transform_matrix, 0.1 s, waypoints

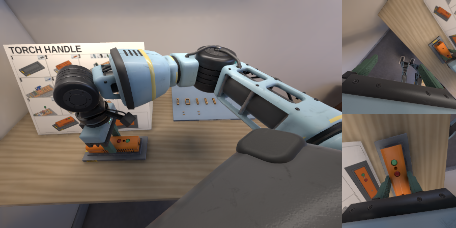R 488 -10 50, 0 0 -100, -84 54 0, 43. L 469 289 265, 0 0 -100, 0 -100 0, 110. Base. Head -34 48. Camera 219 -44 410, 55 -38 -74, -56 -83 0
right matrix: -0.537 -0.844 -0.003 0.488 -0.844 0.537 -0.005 -0.010 0.005 0.000 -1.000 0.050; gripper: 0.043
left matrix: 1.000 0.000 0.000 0.469 0.000 -1.000 -0.001 0.289 0.000 0.001 -1.000 0.265; gripper: 0.110
base: 0.000 0.000 0.000
head: -0.599 0.840

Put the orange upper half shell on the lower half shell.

right matrix: -0.543 -0.840 -0.002 0.490 -0.840 0.543 0.001 -0.012 0.000 0.002 -1.000 0.049; gripper: 0.034
left matrix: 1.000 0.000 -0.001 0.469 0.000 -1.000 -0.001 0.289 -0.001 0.001 -1.000 0.265
